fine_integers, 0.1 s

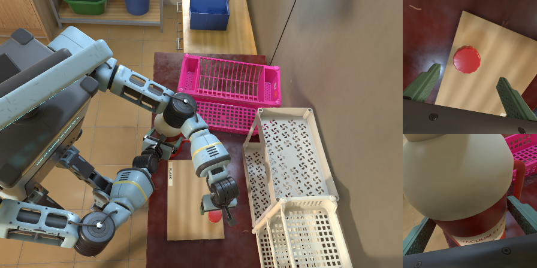R 309 325 132, -9 90 -42, 100 9 -2, 107. L 613 139 112, -2 1 -100, -81 -58 1, 86. Base. Camera 627 -236 1211, -15 50 -85, 90 43 9
30879,32495,13245,-14449,-15619,-9003,10746,61319,13910,11179,27915,-14312,-326,8623,0,0,0

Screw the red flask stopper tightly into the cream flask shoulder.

30886,32460,13292,-14458,-15631,-9013,9775,61793,13834,9480,28222,-13841,-85,8622,-8,13,0
